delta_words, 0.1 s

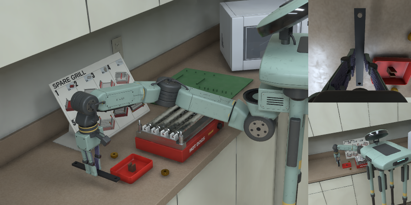R -265 836 1302, 0 100 0, 58 0 81, 21. Base. Camera 894, -3 42 91, 100 7 0

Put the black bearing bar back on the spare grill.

R right 13 up 39 away 9 close 21 B500500500
